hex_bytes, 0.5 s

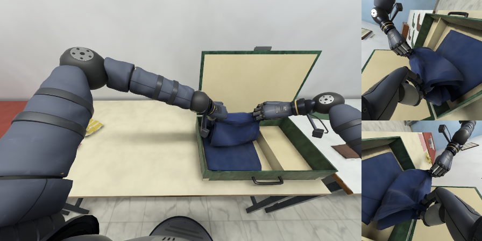R 379 412 423, -4 84 54, -100 -7 2, 0, tips 17 43 122, 21 58 126, 4 57 125, -13 53 122, -27 53 109. L 158 412 420, -2 85 53, -100 0 -4, 0, tips 16 -43 122, 22 -57 125, 4 -59 126, -13 -51 121, -28 -54 109. Base. Head 10 45. Camera 614, 0 71 71, 100 0 0

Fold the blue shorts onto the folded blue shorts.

A537DE79780B8DF802FE6800800800800800800800800800800800800800800800A548117A17C28D582EFFF800800800800800800800800800800800800800800800800800800800800
